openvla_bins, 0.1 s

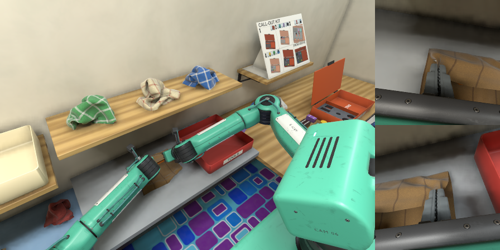R -89 135 995, -40 16 90, 84 -34 43, 2. L -226 189 930, -39 18 90, 83 -35 43, 2. Base. Camera 1605, -1 -79 -61

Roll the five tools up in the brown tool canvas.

129 131 127 128 128 128 0 130 132 128 128 128 128 0 128 128 128
